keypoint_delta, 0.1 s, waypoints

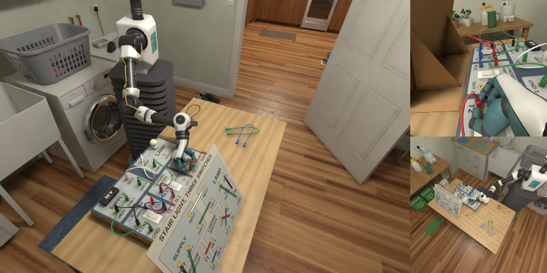R -40 780 638, 54 72 -44, -64 1 -77, 7, tips 19 31 107, 18 60 106, 6 45 63, -10 43 56, -22 42 51. Base. Camera 830, 2 67 74, 100 -3 0

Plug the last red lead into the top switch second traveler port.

R502491499505498501499498494t500500499i500500500m500500499r500500501l501500499 B500500500
